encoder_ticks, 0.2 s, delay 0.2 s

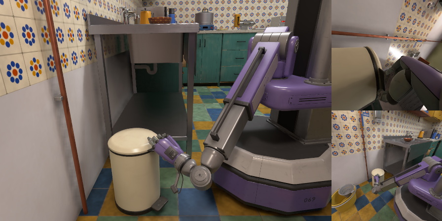R joints -39 53 160 -103 -101 85, 577 137 314, 24 -95 -20, 65 1 76, 26, tips 14 17 122, 15 79 123, 6 36 87, -8 31 78, -19 32 70. Torso joints 165. Camera 631 865 714, -13 -93 -34, -99 14 -2
1604,2650,160,874,894,3014,26,14,17,122,15,79,123,6,36,87,-8,31,78,-19,32,70,165

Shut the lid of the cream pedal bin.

1576,2654,169,886,872,3002,30,15,12,122,15,83,123,6,36,87,-8,31,78,-18,32,70,165
